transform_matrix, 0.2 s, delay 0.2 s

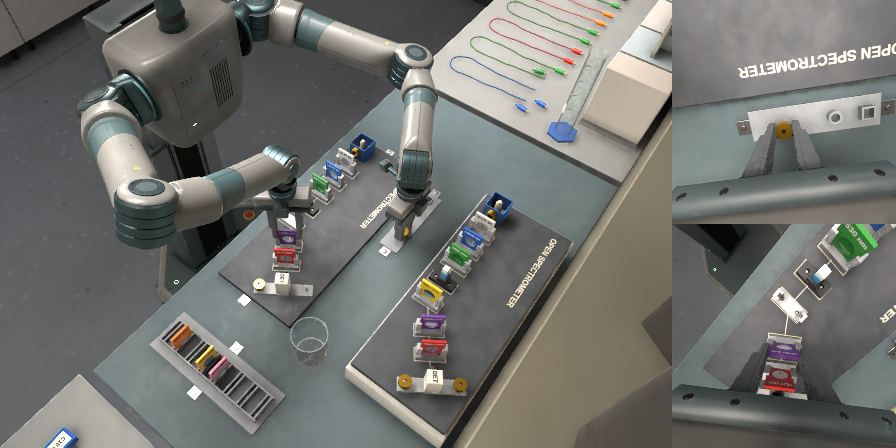R 460 -102 67, 0 -1 -100, 82 57 0, 50. L 669 116 10, 0 0 -100, 0 100 0, 27. Base. Camera 1043 -646 1243, -35 45 -82, 78 62 0
right matrix: -0.569 0.822 0.002 0.460 0.822 0.569 -0.006 -0.102 -0.006 -0.001 -1.000 0.067; gripper: 0.050
left matrix: -1.000 0.002 -0.001 0.669 0.002 1.000 -0.001 0.116 0.001 -0.001 -1.000 0.010; gripper: 0.027
base: 0.000 0.000 0.000

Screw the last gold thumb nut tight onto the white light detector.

right matrix: -0.569 0.822 0.002 0.460 0.822 0.569 -0.006 -0.102 -0.006 -0.002 -1.000 0.066; gripper: 0.062
left matrix: -1.000 0.002 -0.001 0.668 0.002 1.000 -0.001 0.116 0.001 -0.001 -1.000 0.010; gripper: 0.022
